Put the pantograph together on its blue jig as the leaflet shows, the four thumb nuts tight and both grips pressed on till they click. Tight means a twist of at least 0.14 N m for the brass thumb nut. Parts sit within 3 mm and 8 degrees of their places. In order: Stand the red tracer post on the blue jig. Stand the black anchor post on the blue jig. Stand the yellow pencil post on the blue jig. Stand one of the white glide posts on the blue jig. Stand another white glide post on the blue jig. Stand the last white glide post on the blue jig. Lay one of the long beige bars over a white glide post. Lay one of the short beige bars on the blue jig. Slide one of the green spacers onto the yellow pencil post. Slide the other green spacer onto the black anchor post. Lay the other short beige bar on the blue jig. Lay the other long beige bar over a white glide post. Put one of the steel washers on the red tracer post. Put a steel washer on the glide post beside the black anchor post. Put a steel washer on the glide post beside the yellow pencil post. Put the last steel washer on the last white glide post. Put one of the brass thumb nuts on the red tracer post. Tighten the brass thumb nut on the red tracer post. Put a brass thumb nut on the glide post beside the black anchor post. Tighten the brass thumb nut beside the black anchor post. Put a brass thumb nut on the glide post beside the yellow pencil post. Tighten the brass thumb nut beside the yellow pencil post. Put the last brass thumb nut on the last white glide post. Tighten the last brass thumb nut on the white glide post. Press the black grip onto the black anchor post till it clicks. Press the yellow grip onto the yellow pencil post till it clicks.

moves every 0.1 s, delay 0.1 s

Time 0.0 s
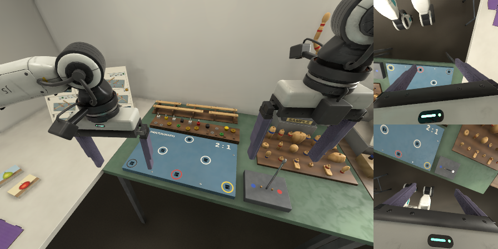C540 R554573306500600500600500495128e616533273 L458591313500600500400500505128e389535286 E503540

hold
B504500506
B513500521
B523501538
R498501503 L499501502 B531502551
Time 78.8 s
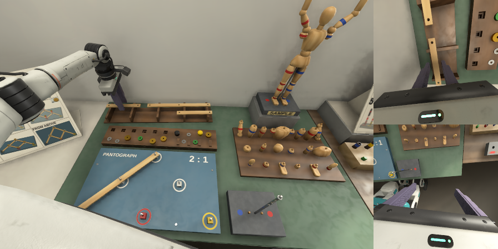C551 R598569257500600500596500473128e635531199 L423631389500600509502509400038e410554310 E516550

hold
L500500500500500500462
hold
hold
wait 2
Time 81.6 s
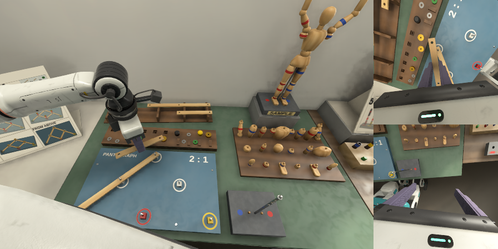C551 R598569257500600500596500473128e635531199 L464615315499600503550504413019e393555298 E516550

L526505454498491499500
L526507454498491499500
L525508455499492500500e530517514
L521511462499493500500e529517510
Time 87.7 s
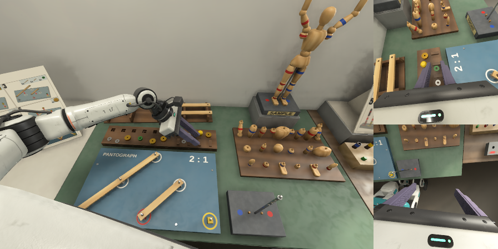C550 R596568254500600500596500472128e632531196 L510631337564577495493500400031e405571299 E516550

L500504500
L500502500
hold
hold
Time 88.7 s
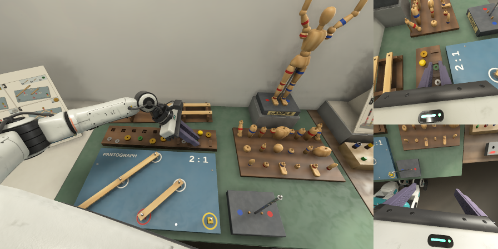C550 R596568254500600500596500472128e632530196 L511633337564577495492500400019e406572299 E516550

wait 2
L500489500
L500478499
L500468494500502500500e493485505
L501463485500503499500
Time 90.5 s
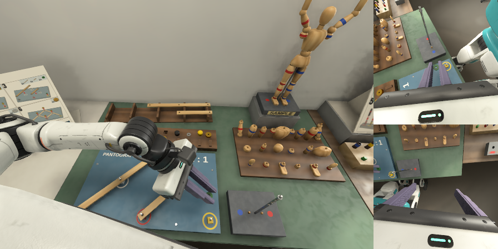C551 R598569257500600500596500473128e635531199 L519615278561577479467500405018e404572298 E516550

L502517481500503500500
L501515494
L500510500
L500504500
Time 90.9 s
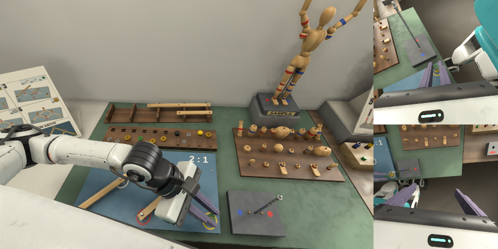C550 R596569254500600500596500472128e632531196 L518622267559577476462500407018e404576295 E516550

hold
hold
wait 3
L500502500
L501504500
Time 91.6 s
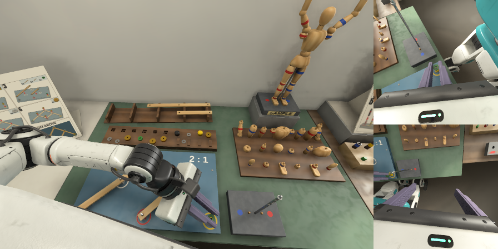C550 R596568254500600500596500472128e632531196 L518623267559577476462500407018e404577295 E516550

L501506500
L500509500
L500512500
L500513500
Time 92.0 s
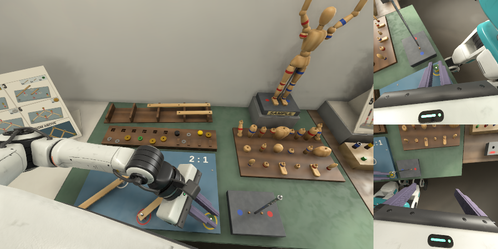C550 R596569254500600500596500472128e632531196 L519625267559577476462500408018e404578294 E516550

L500510500
L500506500
hold
hold
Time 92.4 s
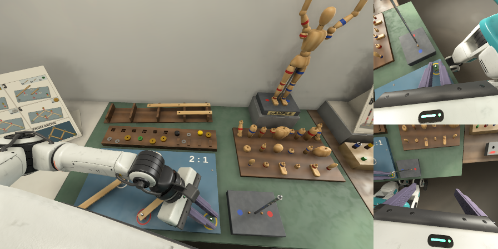C550 R596568254500600500596500472128e632530196 L519630267559577476462500408018e404579293 E516550

L500501500500500500515
L500501500500500500513
hold
hold
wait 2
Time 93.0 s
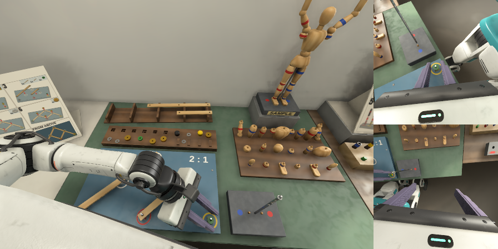C550 R596569254500600500596500472128e632531196 L519630267559577476462500408031e404579293 E516550

L500498500
L500490500
L499480502
L493473508500499501500
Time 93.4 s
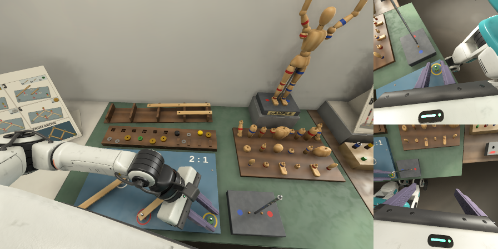C550 R596568254500600500596500472128e632531196 L519627267559577476462500407031e404579293 E516550

L486471515501498502500
L478476525501498503500
L471484533501498503500
L467490538501497503500
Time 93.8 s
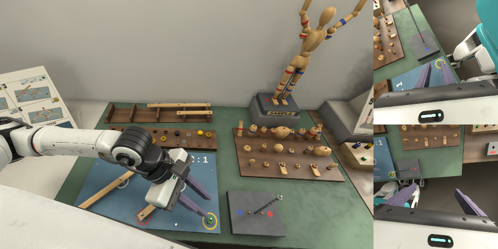C550 R596569254500600500596500472128e632531196 L511616275557579478465500406031e399570296 E516550

L467493539501497504500
L467495539501498504500
L466497538501498504500
L466499538501497504500
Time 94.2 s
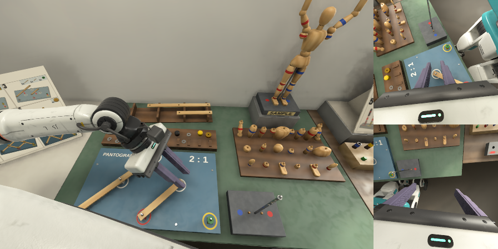C550 R596569254500600500596500472128e632531195 L496613293554582482469500405031e387559291 E516550

L466501539501497504500
L466502539502497504500
L466503539502497504500
L466504539501497504500
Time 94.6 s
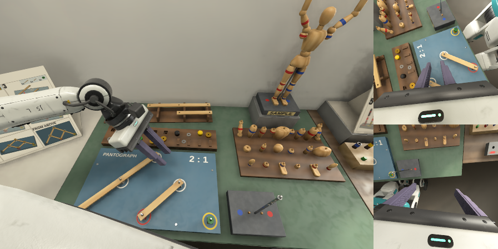C550 R596568254500600500596500472128e632531195 L479613312549586487473500404031e379552286 E516550

L466505539501497504500
L466507538501497504500e498493500
L467510538501497505500
L467514537501497505500
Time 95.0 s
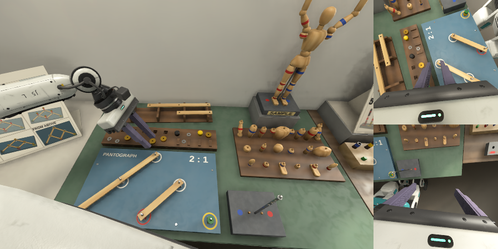C551 R598569257500600500596500473128e635532199 L467617329546588490478500402031e380551286 E516550

L469518535501497504500
L476523527502497504500
L485526517501497503500
L493523508
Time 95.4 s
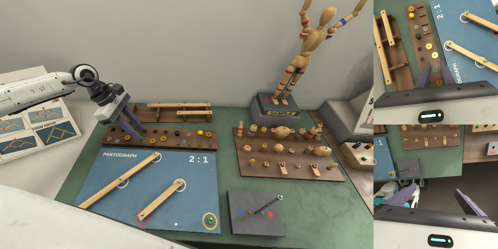C551 R598569257500600500596500473128e635531199 L454627343541591492483499401031e383553288 E516550

L498517502501500501500
L500509500
L501503500
L500501500
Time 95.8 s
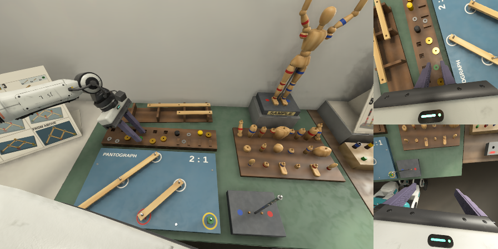C551 R598569257500600500596500473128e635531199 L454631343540591493483500402031e383555289 E516550

hold
hold
hold
L501504500
L501509500
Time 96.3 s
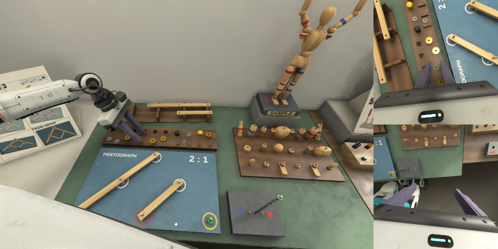C551 R598569257500600500596500473128e635531199 L454632343540591493483500401031e383555289 E516550

L500508500
L500504500
hold
hold
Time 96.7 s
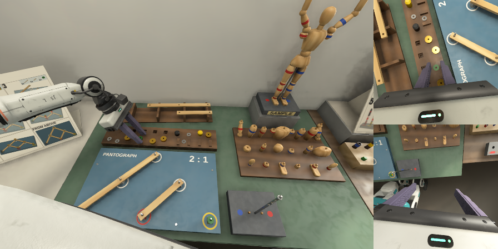C551 R598569257500600500596500473128e635531199 L454635343540591493483500402031e384556289 E516550

L500500500500499500469
hold
L499500500500500500500
hold
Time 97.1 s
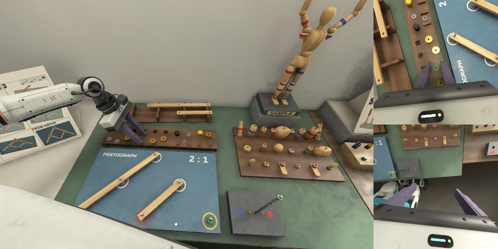C551 R598569257500600500596500473128e635531199 L454635343540591493484500401031e384556289 E516550

L500500500
hold
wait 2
L500490500
L500479499
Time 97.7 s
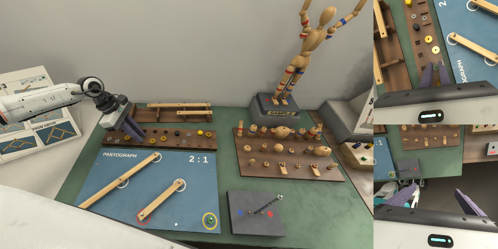C551 R598569257500600500596500473128e635531199 L454635343540591493483500401018e384556289 E516550

L498469495
L495465489
L488470476
L482477463
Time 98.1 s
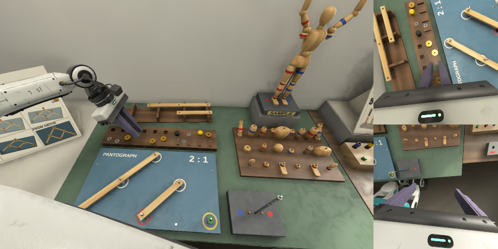C551 R598569257500600500596500473128e635531199 L453622341540591494484500401018e380551286 E516550

L479485456
L478490455
L478493454
L477496453
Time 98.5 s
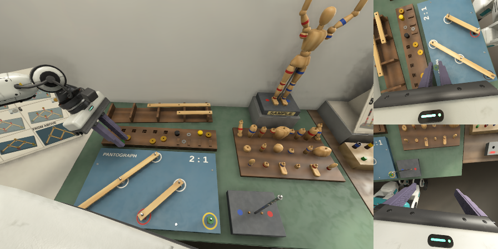C551 R598569258500600500596500473128e635532199 L443614321540592494484501401018e368535265 E516550

L477498453
L478500454e496468457
L478502454e500471457
L477503454
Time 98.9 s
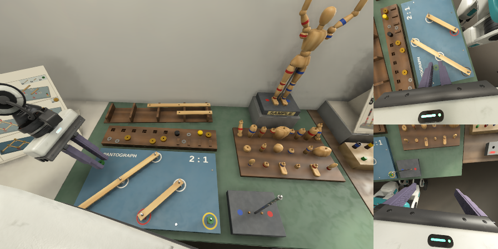C551 R598569257500600500596500473128e635532199 L434613302540591494484501401018e366523251 E516550

L477506454
L479509456
L482514464
L486518472
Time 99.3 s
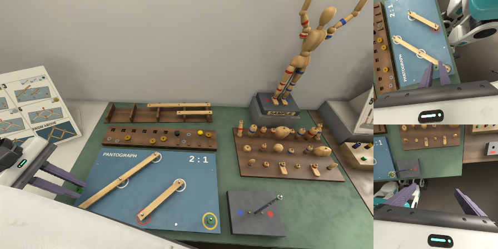C551 R598569257500600500596500473128e635532199 L425616282540591494484501401018e369510232 E516550

L492517485
L497514495
L500509500
L500504501
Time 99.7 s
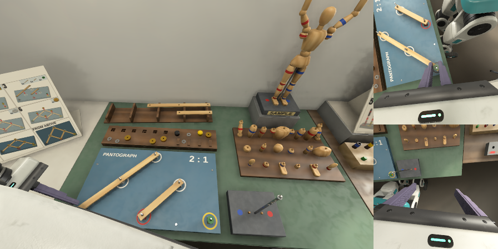C551 R598569257500600500596500473128e635532199 L421623274540591493483500401018e370509231 E516550

hold
hold
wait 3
L499502499
L499504499
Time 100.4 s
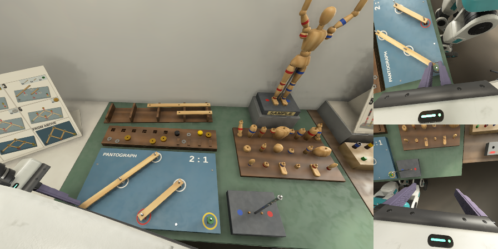C551 R598569257500600500596500473128e635532199 L421624275540591493483500401018e369509232 E516550

L500506500
L500508501
L500509500
L500509500
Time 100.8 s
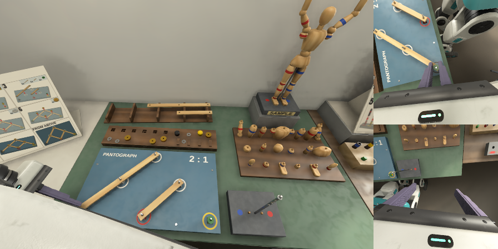C551 R598569257500600500596500473128e635532199 L421627275540591493483500401018e369511234 E516550

L499507500
L500504500
hold
L500501500
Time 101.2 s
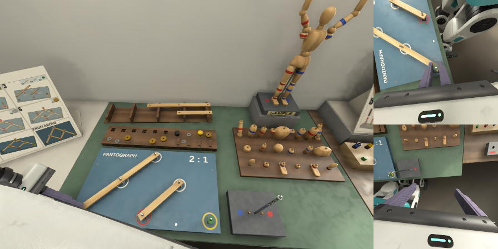C551 R598569257500600500596500473128e635531199 L421630274540591493483500401018e368512236 E516550

hold
hold
L500501500500500500520
hold
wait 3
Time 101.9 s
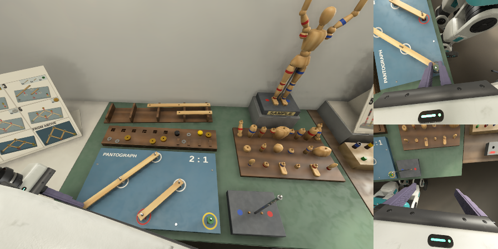C551 R598569257500600500596500473128e635532199 L421630274540591493483500401024e368512236 E516550

hold
L500494500e501500493
L500485500
L505478505
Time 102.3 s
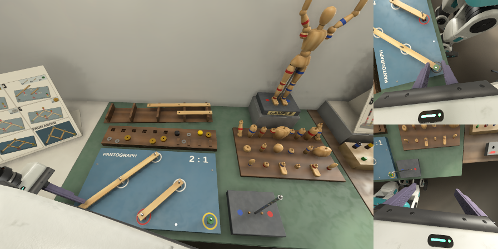C551 R598569257500600500596500473128e635531199 L421628274540591493483500401038e368512235 E516550

L513475515500499500500
L522478525
L529484532500498500500
L533490536
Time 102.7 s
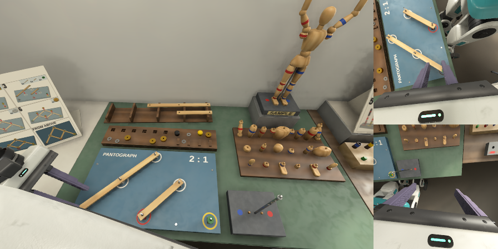C551 R598569258500600500596500473128e635531199 L429618285540592494485500401038e368513238 E516550

L534493538500498499500
L534494539500498499500
L534495538500498500500
L534496538501498500500
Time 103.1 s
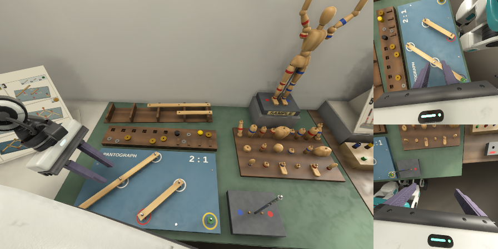C551 R598569257500600500596500473128e635531199 L443615299540591494487499401038e366523251 E516550

L534497538501497500500
L534498539
L534498539501498500500
L534499538501498499500e524526540
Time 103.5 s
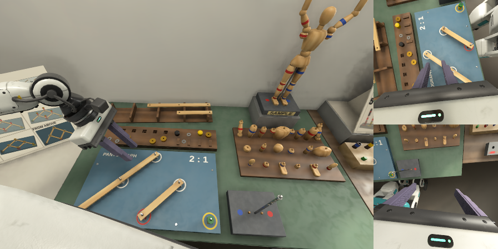C551 R598569257500600500596500473128e635531199 L458614317540591496490499400038e370540271 E516550

L534499538501498500500
L533500539501498500500
L534501538501498500500
L534501538501498500500
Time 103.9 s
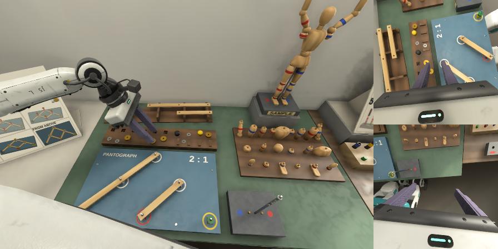C551 R598569257500600500596500473128e635532199 L474614336540591497493499400038e387554293 E516550

L534502538501497500500
L533503538
L533504538501498500500
L533505538501498500500
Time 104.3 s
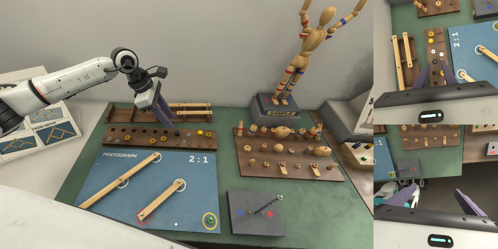C551 R598569257500600500596500473128e635531199 L488615351540591498496499400038e400557303 E516550

L533506539501498499500
L533508539501497499500
L533510538
L530513534502498500500
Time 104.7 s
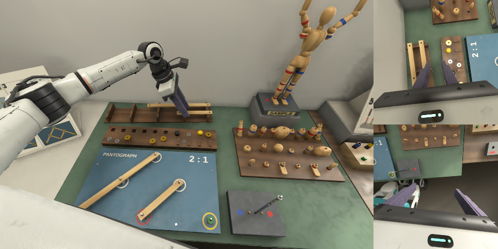C551 R598569257500600500596500473128e635532199 L503618367541591498499499400038e421559313 E516550

L524517528502498500500
L514518520
L505517510501499500500
L500512503
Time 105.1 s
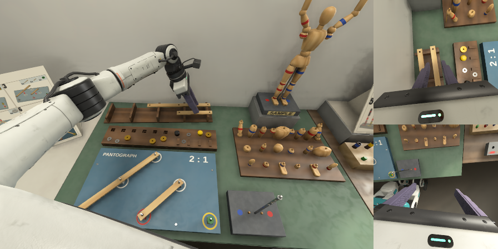C551 R598569257500600500596500473128e635531199 L512625378541591499501499400038e442558316 E516550

L499507501
hold
hold
hold
hold
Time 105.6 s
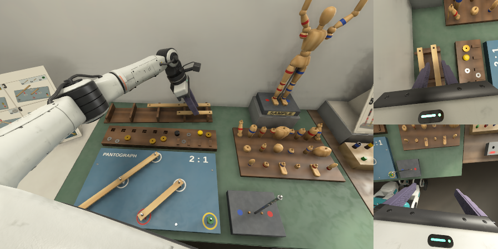C551 R598569257500600500596500473128e635532199 L512627378541591500501500400038e442559316 E516550

L500505500
L500510499
L500509499
L500504500
